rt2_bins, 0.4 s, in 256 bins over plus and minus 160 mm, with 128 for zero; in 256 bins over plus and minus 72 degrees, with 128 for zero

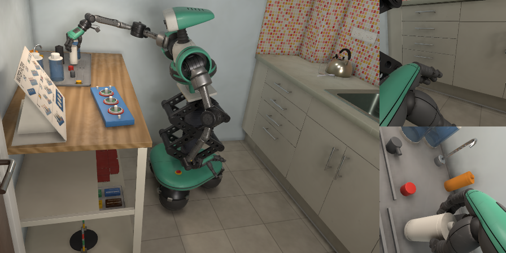R 723 -308 949, 18 -21 -96, 78 63 1, 40, tips 15 18 124, 24 73 125, 6 74 125, -10 40 62, -21 40 55. L -112 350 433, -77 32 -55, 60 63 -48, 96, tips 15 12 123, 21 -106 124, 4 -106 125, -13 -107 122, -28 -104 102. Base. Camera 640 1774 1532, -30 -83 -47, -95 28 12

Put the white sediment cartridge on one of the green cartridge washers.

0 116 193 161 128 128 139 187 128 128 128 128 128 128 128 128 128 128 128 125 128 128 127 128 128 128 128 128 128 0 128 128 128 128 128 128 128 128 128 128 128 128 128 128 128 128 128 128
